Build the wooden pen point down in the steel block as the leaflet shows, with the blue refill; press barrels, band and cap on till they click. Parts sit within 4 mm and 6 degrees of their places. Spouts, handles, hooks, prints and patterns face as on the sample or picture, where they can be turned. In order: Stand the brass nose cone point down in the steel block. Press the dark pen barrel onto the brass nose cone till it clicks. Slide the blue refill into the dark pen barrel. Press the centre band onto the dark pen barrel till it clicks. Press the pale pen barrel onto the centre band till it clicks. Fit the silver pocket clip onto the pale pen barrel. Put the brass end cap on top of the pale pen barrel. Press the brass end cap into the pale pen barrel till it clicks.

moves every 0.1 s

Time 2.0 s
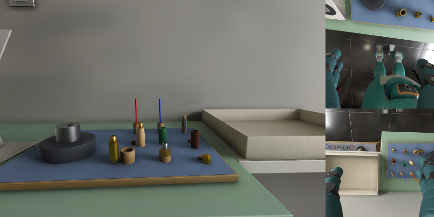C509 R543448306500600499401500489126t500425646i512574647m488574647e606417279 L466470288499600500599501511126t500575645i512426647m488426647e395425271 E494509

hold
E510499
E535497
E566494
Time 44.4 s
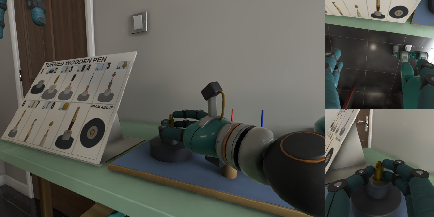C506 R508516335453499588587485547012t500483646i512512646m488512647e598477275 L435468323499600500593500463126t500575645i512426647m488426647e380444286 E522507

Rt500497500i500503500m500503500
Rt500496500i500505500m500504500
Rt500494500i500507501m500509500
Rt500497500
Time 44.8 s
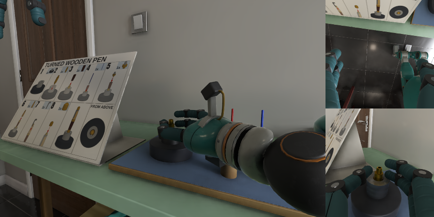C506 R508515335453499588587485547020t500479646i512517646m488516647e598477275 L435468323499600500593500463126t500575645i512426647m488426647e380444286 E522507

Ri500504500m500505499
hold
hold
Ri500501500
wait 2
R500489501496499495500t500498499i500503500m500503500
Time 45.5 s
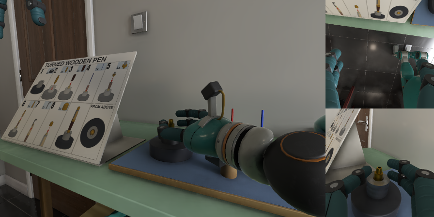C506 R508515335453499588587485547026t500477646i512521646m488521646e598476275 L435468323499600500593500463126t500575645i512426647m488426647e380444286 E522507

R502479500491497491500e504452499
R508478497489495488500t500498500i500503500e507442493
R514485494488495487500e510442487
R519491492488495487500e499432485
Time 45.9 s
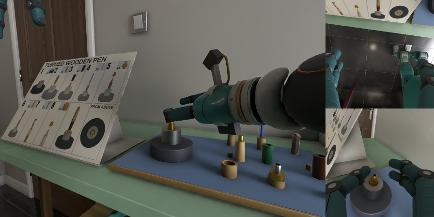C506 R511508333449520583581479555031t500475645i512524646m488524646e601454272 L435468323499600500593500463126t500575645i512426647m488426647e380444286 E522507

R523494491488495487500e485422483
R526495491488495487500e479427479
R526496491488496486500e484439475
R527496490487496486500e487451473
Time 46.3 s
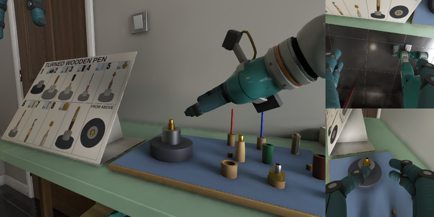C506 R521507329449542575573475564032t500475646i512524646m488524646e595424263 L435469323499600499593500463126t500575645i512426647m488426647e380444286 E522507

R527496490487495486500e489460474
R527497490487495486500e489467476
R526497490487495486500e488472479
R522500492489496488500e488480486
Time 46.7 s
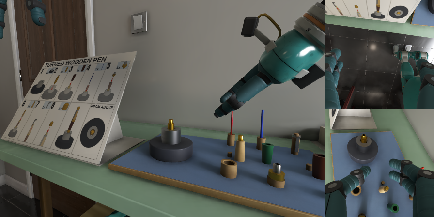C506 R534506324456567559561474575032t500475646i512524646m488524646e591409252 L435468323499600500593500463126t500575645i512426647m488426647e380444286 E522507

R518501493491496489500
R516502494492497491500
R518503493491497490500e502496494
R523504492489496487500
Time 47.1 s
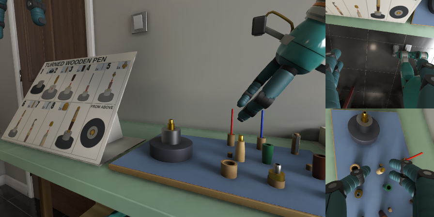C506 R542507320463580547553477582032t500475646i512524646m488524646e589406249 L435468323499600500593500463126t500575645i512426647m488426647e380444286 E522507

R527507491487495485500e514507497
R526509490487495486500e516512501
R526510490487496486500e514513504
R525511491487496486500e511514508
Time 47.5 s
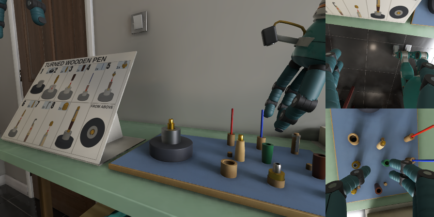C506 R552510316477593530543482588032t500475646i512524646m488524646e595410248 L435468323499600500593500463126t500575645i512426647m488426647e380444286 E522507

R525514490487495487500e509516511
R524516490488495487500e507516512
R520515492490496488500e506516512
R515511494492497491500e505515510
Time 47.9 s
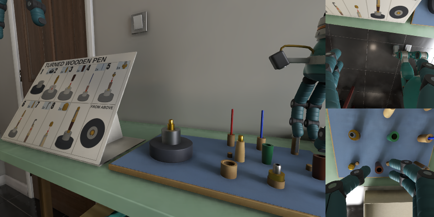C506 R564517311497599510532492594032t500475646i512524646m488524646e599417253 L435469323499600500593500463126t500575645i512426647m488426647e380444286 E522507

R509507496495498495500e503509506
R504503498e501504502
hold
hold
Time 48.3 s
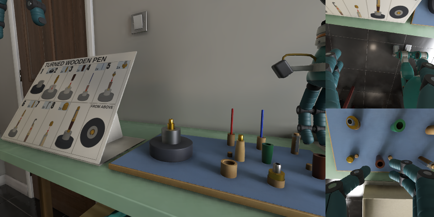C506 R567519310501600505530495595032t500475646i512524646m488524646e600419255 L435468323499600500593501463126t500575645i512426647m488426647e380444286 E522507

R500501500t500501500i500499500
R499507500499500500500t500503499i500498500m500498500e503507504
R497512499t500510497i500493498m500493498e507513506
R498514500t500505500i500495500m500495500e507514506
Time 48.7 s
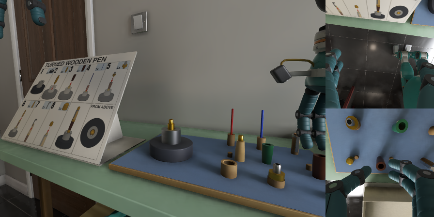C506 R566522310501600504530495595027t500478645i512522646m488522646e602422256 L435468323499600500593500463126t500575645i512426647m488426647e380444286 E522507

R499513500t500503501e505512505
R500508500t500502501i500497501m500498501e503507503
Rt500504501i500496501m500496501e501501500
Rt500505500i500496500m500496500
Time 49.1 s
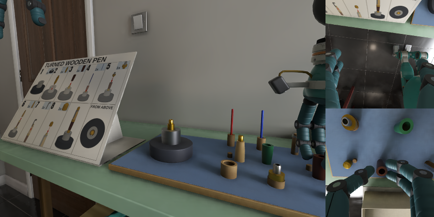C506 R566525310501600504530495595017t500483645i512517647m488518647e603426257 L435469323499600500593500463126t500575645i512426647m488426647e380444286 E522507

Rt500505500i500495500m500495500
Rt500505500i500494500m500495500
Rt500501500m500495500
Rt500507497i500495498m500495498
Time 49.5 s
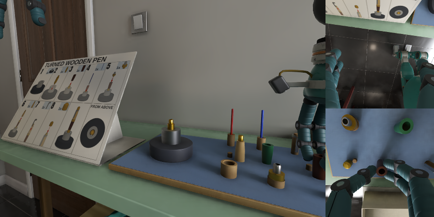C506 R566525310501600504530495595011t500486646i512514647m488514647e603425257 L435468323499600500593500463126t500575645i512426647m488426647e380444286 E522507

Rt500517491i500488494m500488494
R499500500t500526485i500482491m500482491
R498493500t500525486i500482491m500481491e504502498
R496485501500499500500e506502496
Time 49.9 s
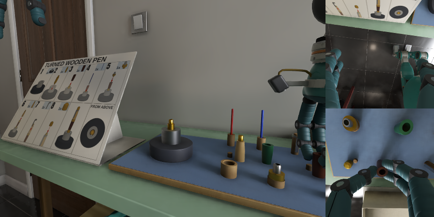C506 R566524310502600504530496595007t500489644i512512646m488513646e603426257 L435468323499600500593500463126t500575645i512426647m488426647e380444286 E522507

R486482506500496501500m500480491
R473481512500492501500
R462479517500490500500
R456478519500489500500
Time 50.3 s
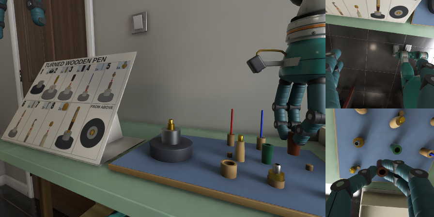C506 R555516315500600504520496598006t500489644i512512646m488513646e599425260 L435468323499600500593501463126t500575645i512426647m488426647e380444286 E522507

R454479520500488500500e466496520
R454480520500488500500e464498520
R453480520500488500500e464501519
R453482520500487500500e463504518
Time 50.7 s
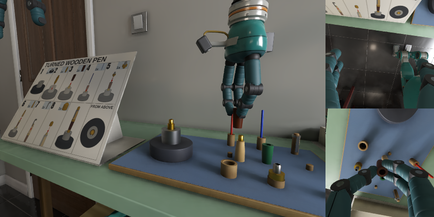C506 R535506324500600504502496600006t500489644i512512646m488513646e583424269 L435468323499600500593501463126t500575645i512426647m488426647e380444286 E522507

R453483520500487500500e460505517
R453485520500488500500e458508516
R455488519500489500500e459511514
R461493517500490500500e461513512
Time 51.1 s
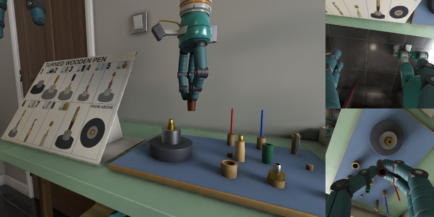C506 R515500332499600503483497598006t500489644i512512646m488513646e565428277 L435468323499600500593501463126t500575645i512426647m488426647e380444286 E522507

R474501512501493500500
R486508506501496500500
R495506503
hold
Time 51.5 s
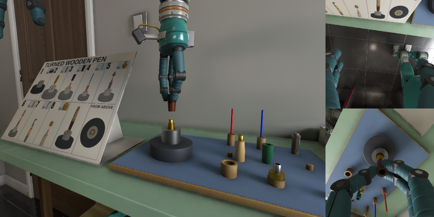C506 R507501336499600504476496597006t500489644i512512646m488513646e557432279 L435468323499600500593501463126t500575645i512426647m488426647e380444286 E522507

hold
hold
R499507499502500501500
R499513498504500501500
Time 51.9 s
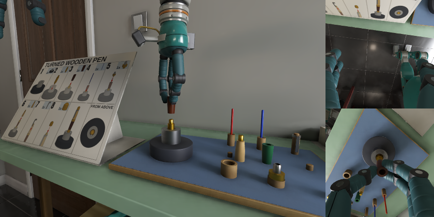C506 R507503336498600506476494597006t500489644i512512646m488513646e558432279 L435468323499600500593500463126t500575645i512426647m488426647e380444286 E522507

R500513499504500500500
R500509500
R500510500
R500510499
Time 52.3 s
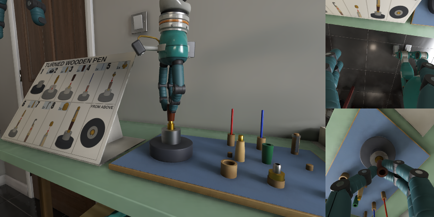C506 R507507336498600509476491597006t500489644i512511646m488513646e559433279 L435468323499600500593500463126t500575645i512426647m488426647e380444286 E522507

R500509499
hold
hold
R500510499
R500513499
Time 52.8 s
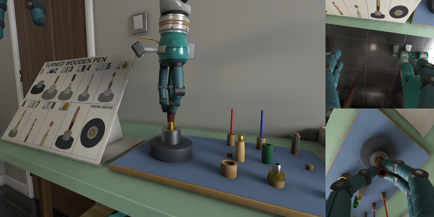C506 R507507336498600509476490597006t500489644i512511645m488513646e560433280 L435468323499600500593501463126t500575645i512426647m488426647e380444286 E522507

R501512499t500522488m500479490
hold
hold
R500505500t500517492i500486494m500484493
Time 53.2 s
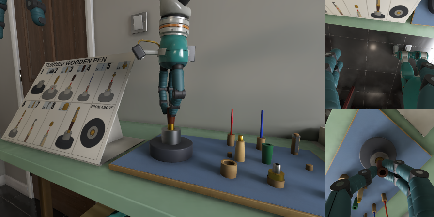C506 R507509336498600509476490597006t500489644i512512645m488513646e560434280 L435468323499600500593501463126t500575645i512426647m488426647e380444286 E522507

R500502500t500506498i500495498m500494498
R500501500t500499500i500501500m500501500
Rt500498500i500502500m500502500
Rt500497500i500503500m500503500
R500500500t500496500i500504500m500503500
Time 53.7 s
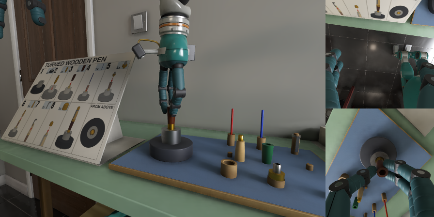C506 R507508336498600509476491597011t500486644i512514646m488516646e560434280 L435468323499600500593500463126t500575645i512426647m488426647e380444286 E522507

R500492500t500489500i500510500m500509500e497494498
R500483500t500490501i500511501m500509500
R504481500500499500500i500507501m500506500
R512485501499498500500
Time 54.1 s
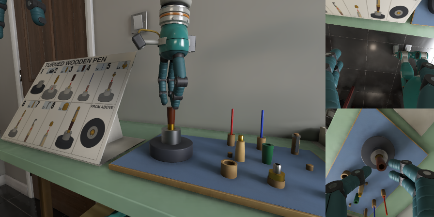C506 R507503336498600509475491597030t500476645i512524646m488524646e560431278 L435468323499600500593500463126t500575645i512426647m488426647e380444286 E522507

R526490504499496501500
R539493506499495501500
R547495507499494501500e532499494
R550496507499493502500e534500492
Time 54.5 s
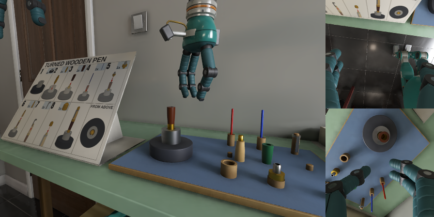C506 R522499338496600507468492595032t500476645i512524647m488524646e571430276 L435468323499600500593500463126t500575645i512426647m488426647e380444286 E522507

R551497507499492502500
R551499507499492501500
R551500507499493501500
R550502507499493501500e524509494
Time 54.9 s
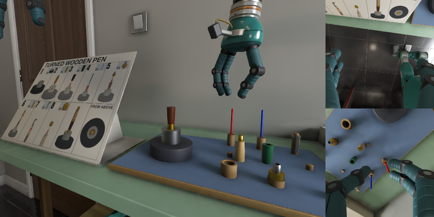C506 R545499341492600505458492590032t500476645i512524647m488524646e586433273 L435468323499600500593500463126t500575645i512426647m488426647e380444286 E522507

R547505506499493501500e520509495
R543508506499494501500e517512497
R529512504499495501500e511511499
R514513502
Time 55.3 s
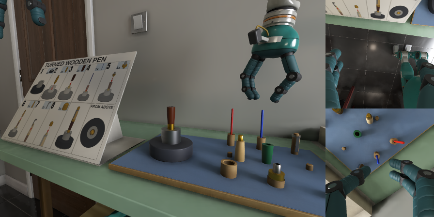C506 R562501343490599503450492587032t500476645i512524647m488524646e593438272 L435468323499600500593500463126t500575645i512426647m488426647e380444286 E522507

R505508501
hold
hold
hold
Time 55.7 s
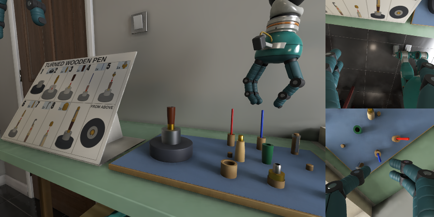C506 R564504343490599503449492586032t500476645i512524647m488524646e594439272 L435468323499600500593500463126t500575645i512426647m488426647e380444286 E522507

R497507500500500499500t500505500i500495500m500496500
R495515500500500498500
R497518500i500495500m500496500
R499516501500500499500t500505500i500495500m500496500
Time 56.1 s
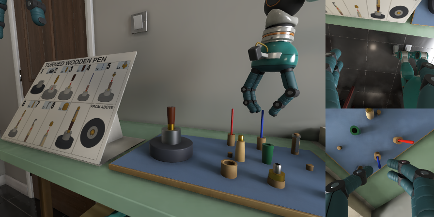C506 R563510343492600503449493586023t500480645i512520647m488521646e594441273 L435468323499600500593500463126t500575645i512426647m488426647e380444286 E522507

R500510500t500505500i500495500m500496500
Ri500495500m500496500
Rt500505500i500495500m500496500
Rt500505500i500495500m500496500
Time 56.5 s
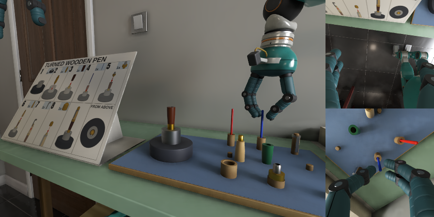C506 R563512343492600503449494586014t500485645i512515647m488517646e594442273 L435468323499600500593500463126t500575645i512426647m488426647e380444286 E522507

Ri500495500m500496500
Rt500505500i500495500m500496500
Rt500505500i500495500m500496500
Ri500494500m500496500
